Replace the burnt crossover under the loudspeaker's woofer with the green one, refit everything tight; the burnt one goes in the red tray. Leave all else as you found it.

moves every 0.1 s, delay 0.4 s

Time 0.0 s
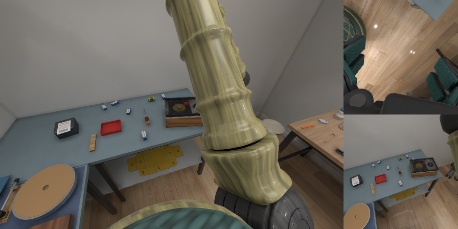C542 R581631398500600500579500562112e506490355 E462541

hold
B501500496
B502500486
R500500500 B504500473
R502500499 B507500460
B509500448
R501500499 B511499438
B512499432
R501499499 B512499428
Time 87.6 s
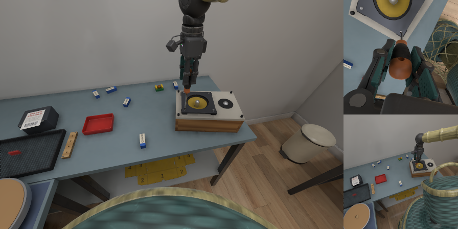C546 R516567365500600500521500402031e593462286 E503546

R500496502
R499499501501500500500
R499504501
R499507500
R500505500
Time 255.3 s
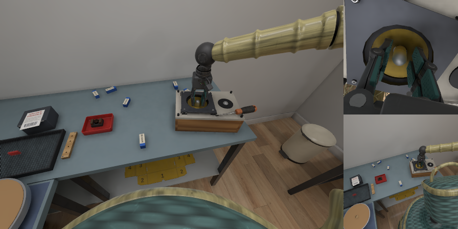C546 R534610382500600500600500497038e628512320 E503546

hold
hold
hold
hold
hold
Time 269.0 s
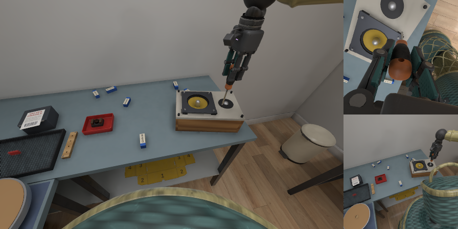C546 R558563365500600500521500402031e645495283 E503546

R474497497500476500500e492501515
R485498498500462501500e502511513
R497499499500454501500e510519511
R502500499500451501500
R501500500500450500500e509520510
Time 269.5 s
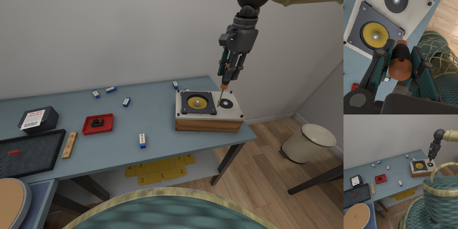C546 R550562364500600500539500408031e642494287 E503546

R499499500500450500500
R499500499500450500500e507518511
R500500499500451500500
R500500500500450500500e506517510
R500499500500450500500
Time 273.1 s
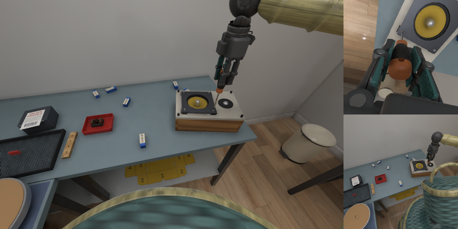C546 R550567364500600500493500600031e652524303 E503546

R500503500500552500500
R499503500500552499500e496486493
R499503500500552499500
R499503500500552499500e495485492
R499503500500553500500
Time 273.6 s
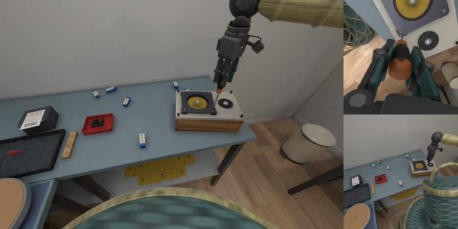C546 R550568364500600499584501554031e651515298 E503546

R499503500500553500500e493483492
R499503501500552499500
R500503501500552500500e492482491
R500503501500553500500e492483491
R500502500500549500500
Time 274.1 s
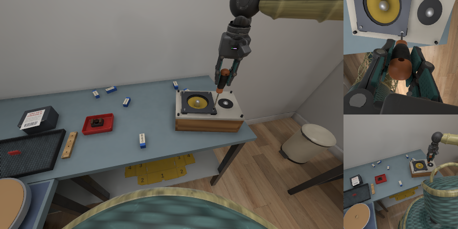C546 R550567364499600500595501470031e648507294 E503546

R500499500500531500500e493488494
R499495500
R500495501500502500500
R500497500
hold
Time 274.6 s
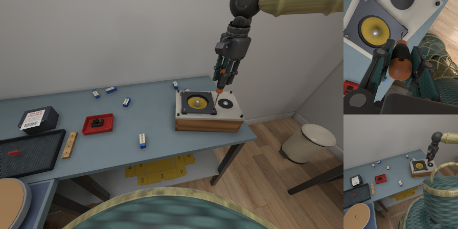C546 R550568365499600500531500405031e643497289 E503546

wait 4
R500500500
hold
hold
hold
R499500500500478500500e504509505
R499500500500456500500e509518510
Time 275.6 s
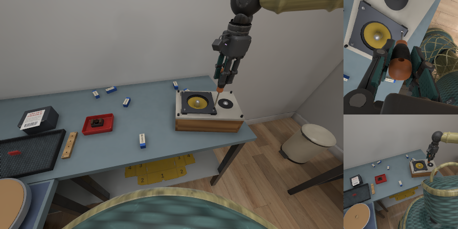C546 R550566365499600500521500402031e643496288 E503546

R500500500500448500500
R500500500500448500500e509519510
R499499499500448500500
R499500499500448500500e508520510
R500500500500447500500
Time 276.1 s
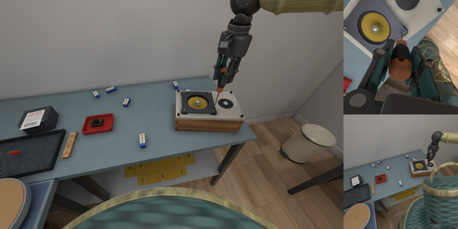C546 R550566364500600500567500426031e645502291 E503546

R500500500500448501500e507519509
R500500499500448501500
R500500499500447500500e505517509
R500500500500448500500
R499500500500448500500e504516508
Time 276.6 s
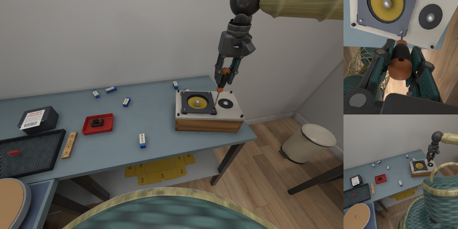C546 R550566364500600500599500514031e650512296 E503546

R499499500500447500500
R500499500500447500500e503515507
R500500500500447500500
R500501500500448501500e503515507
R500500500500448500500
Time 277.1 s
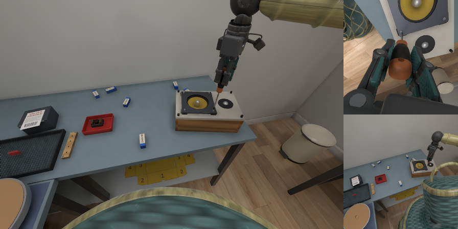C546 R550566364500600500543500590031e652520301 E503546

R499500500500447500500e501514508
R499499500500447500500
R500500500500448500500e501514507
R500500500500448501500
R499500500500447501500e500514507
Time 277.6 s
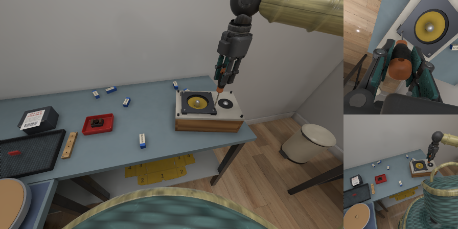C546 R550566364500600500456500590031e653526304 E503546

R499499500500448500500
R499500500500451500500e499512507
R499503500500469500500
R500507500
R500505500
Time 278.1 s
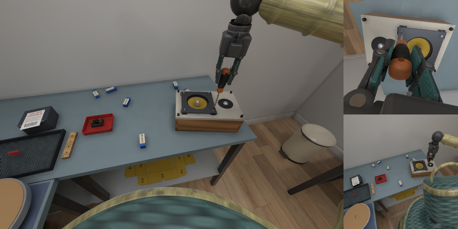C546 R550566364500600500400500503031e653535308 E503546

hold
hold
R500503500499522499500
R500503500500544499500e499490496
R500503499500552499500
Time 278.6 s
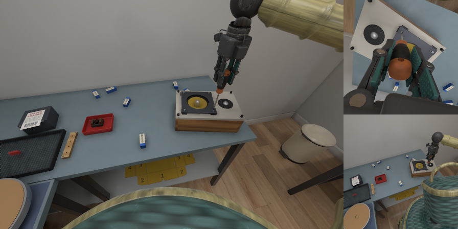C546 R550568365500600501403500476031e654537309 E503546

R500503500500553499500e499489495
R500503500500554499500
R499503500500554499500e499489495
R499503499500554499500
R499503500500553500500e499489494
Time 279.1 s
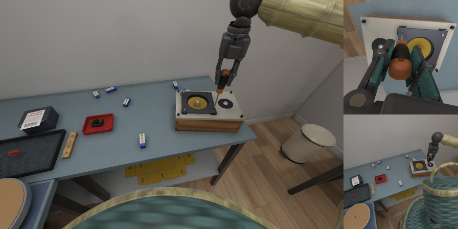C546 R550568365500600500406500535031e654534307 E503546

R500503500500554500500
R500503500500554500500e498488494
R499503500500554499500
R499503500500554499500e497487494
R499503500500554499500
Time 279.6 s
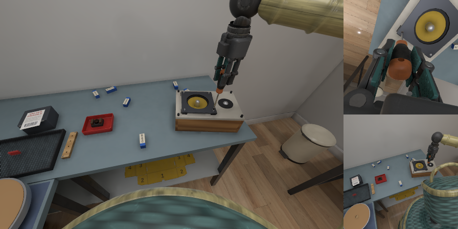C546 R550567364500600500478500598031e653527304 E503546

R499503500500554499500e497486494
R499503500500553499500
R499503500500554499500e496485493
R500503500500554499500
R500503501500554500500e495485492
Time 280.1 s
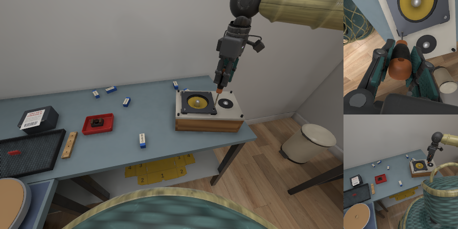C546 R550568364500600500576501564031e651518300 E503546

R500503501499554500500
R499503501499554499500e493483493
R499503500500554499500
R499503500500554499500e492482491
R500503500500554499500
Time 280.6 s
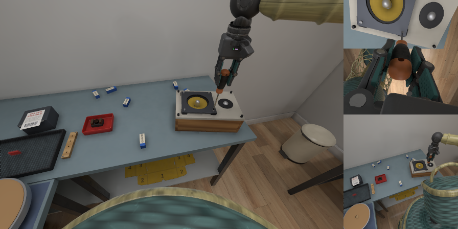C546 R550568364499600500598501481031e650511296 E503546

R500503501499550500500e491482492
R500499501500532500500
R500496500500508500500
R500495500500480500500e504507503
R500497500500459500500e508516509
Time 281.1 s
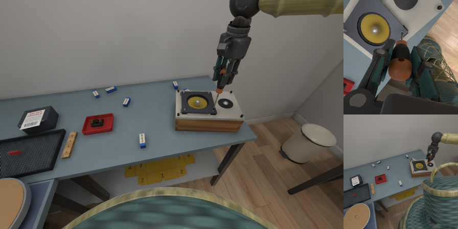C546 R550568365499600500531501405031e644499290 E503546

R500499500500450500500
R500500500500448500500e508519510
R499500499500447500500
R499500499500447500500e507520510
R499499500500447501500
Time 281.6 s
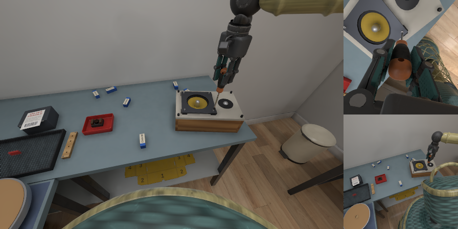C546 R550567364499600500566500425031e646503292 E503546

R500500500500447501500e506518509
R500500499500448500500
R500500499500448500500e504516509
R499500500500448500500
R500500500500448500500e504516508
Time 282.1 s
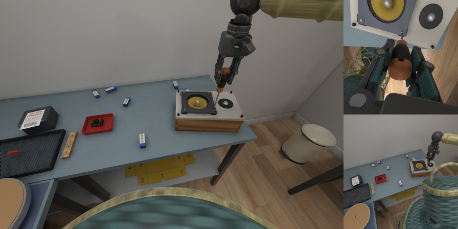C546 R550566364499600500599501515031e650513297 E503546

R500500500500448500500
R500500500500448500500e503515507
R500500500500447501500
R500500500500447501500e502515507
R500499500500448500500
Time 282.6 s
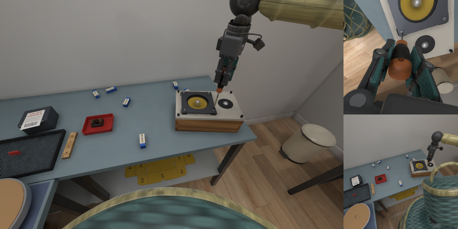C546 R550567364500600500551500586031e652520301 E503546

R499500500500448500500e501514508
R499500500500447500500
R500500500500447500500e501514507
R500499500500447500500
R499500500500447500500e500514507
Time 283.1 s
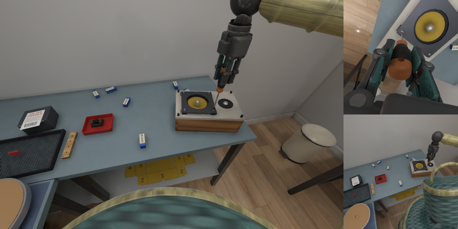C546 R550566364500600500457500590031e653527304 E503546

R499500500500448500500
R499501500500451500500e500513506
R499503500499469501500
R499507500
R500505500500499500500
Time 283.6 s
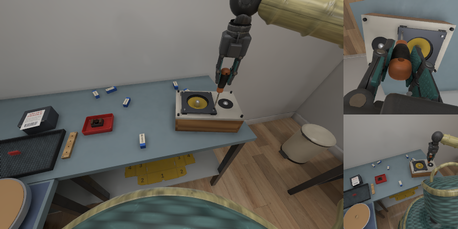C546 R550566364501600501400501503031e653535308 E503546

hold
hold
hold
R500503500500522499500
R500503500500544499500e500491496
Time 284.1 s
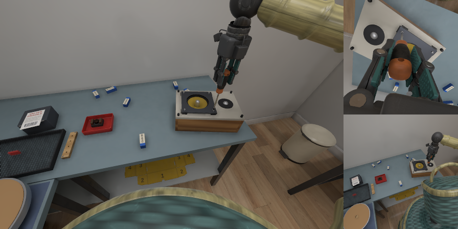C546 R550568365500600501403500476031e654538309 E503546

R500503500500552499500
R500503500499553499500e500489495
R500503500500554499500
R500503500500554499500e499489495
R499503500500554499500
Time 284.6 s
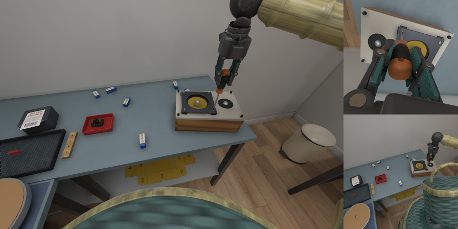C546 R550568365500600500401500516031e654536308 E503546

R499503500500554499500e499488494
R499503500500553499500
R500503500500554499500e500488493
R500503500500554500500
R500503500500554499500e498486493
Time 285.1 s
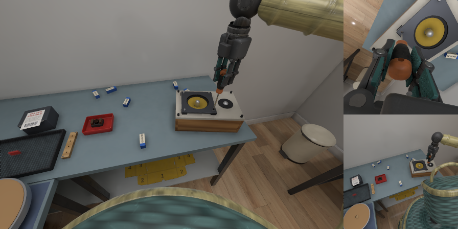C546 R550568364500600500469500595031e653528305 E503546

R499503500500554499500
R499503500500553499500e497487494
R499503500500553499500
R499503500500554499500e496486494
R499503500500554499500
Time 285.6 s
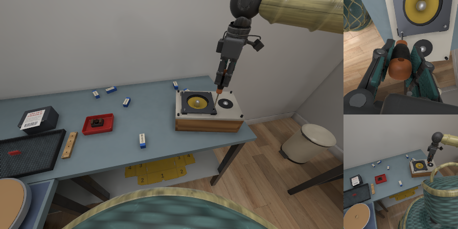C546 R550568364499600500562501578031e652520301 E503546

R500503501499554499500e495485493
R500503501499554500500
R500503500500554500500e494483492
R499503500500553499500
R499503501499553499500e491482493
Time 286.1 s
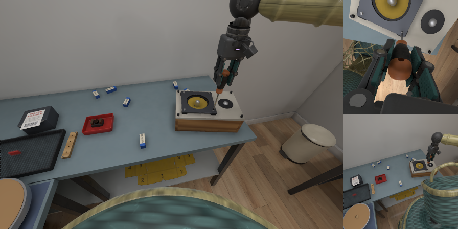C546 R550568364500600500600500501031e650514298 E503546

R500503501499554499500e492483492
R500503501500550500500
R500499500500532500500
R500496500500509499500e498497498
R500495501500481500500e504508504
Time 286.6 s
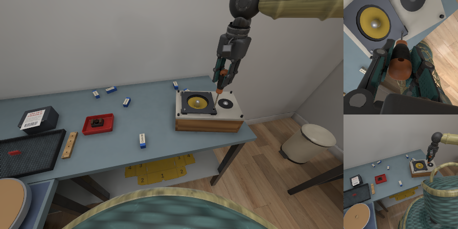C546 R550568364500600500556500417031e647504293 E503546

R500497500500459500500e508516509
R500499499500449500500
R499501499500447500500e508519510
R499500500500448500500
R500500500500448500500e506518509
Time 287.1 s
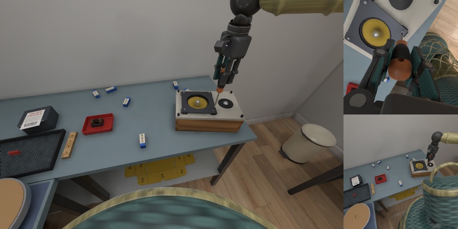C546 R550567365499600501542501409031e645501291 E503546

R500499499500448501500
R500500499500447500500e505518509
R499500500500447500500
R499500500499448500500e504516509
R500500500500448500500
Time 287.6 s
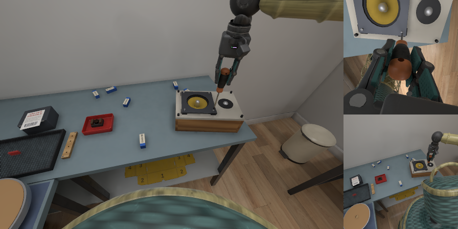C546 R550567364500600500599500485031e649510296 E503546

R501500500500447500500e505516507
R500500499500447500500
R499500500500448500500e503515507
R499500500500447500500
R500500500500447500500e502514507
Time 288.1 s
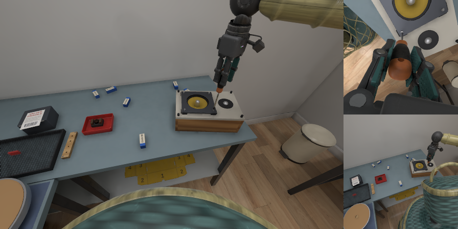C546 R550567364500600500559500581031e652521301 E503546

R500499500500448501500
R500500500500448501500e502514506
R500499500500448500500
R500500500500448500500e500514508
R499500500500447500500
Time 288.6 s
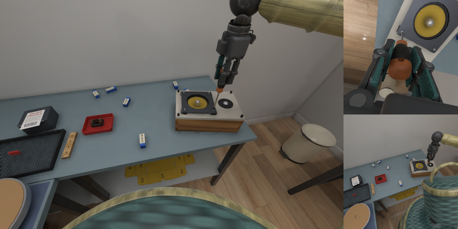C546 R550567364500600500474500597031e653527304 E503546

R499500501500447500500e500514507
R499499500500447500500
R499501500500451500500
R499504500500470500500
R500506500500489500500
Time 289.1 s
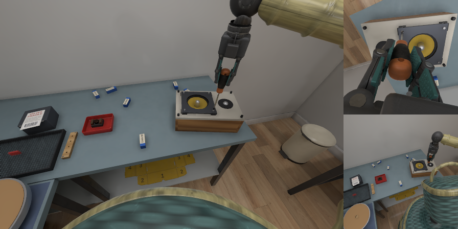C546 R550567364500600500403500523031e653535308 E503546

R500505500
hold
hold
hold
R500503500499522499500
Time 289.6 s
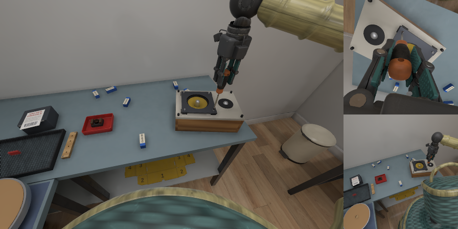C546 R550568365500600501403500476031e654538309 E503546

R500503500500544499500
R500503499500553499500e500487494
R500503499500554499500
R500503500499553500500e499489495
R499503500499553500500
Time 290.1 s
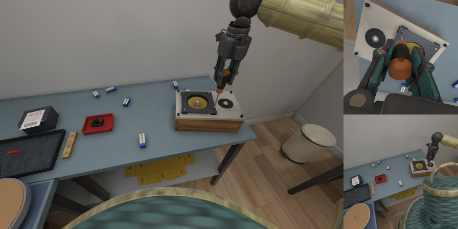C546 R550568365500600500400500507031e654535308 E503546

R499503500500554499500e498488495
R499503499500554499500
R500503500500553500500e499488493
R500503500500554500500
R499503500500554499500e498487494
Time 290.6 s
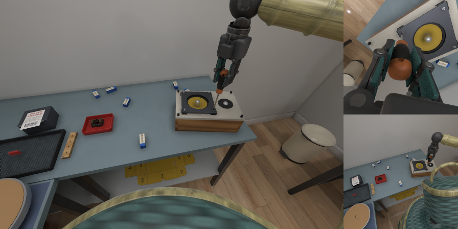C546 R550568364500600500442500582031e653530305 E503546

R499503500500554499500
R499503500499553499500e497487494
R499503500499554499500
R499503500499554499500e496485494
R499503500500554499500
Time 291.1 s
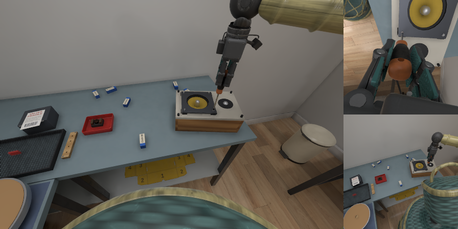C546 R550568364500600500546500589031e652521301 E503546

R500503500500553500500e496485492
R500503500499554500500e495486493
R499503501499554499500
R499503501499554499500e492483493
R499503500500553499500
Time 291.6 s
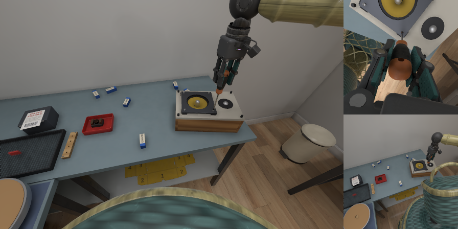C546 R550568364499600500598500520031e650514298 E503546

R500503500500553500500e493483492
R500503501500554500500
R500503501499551500500e490481491
R500499501499532499500
R500496500500508499500
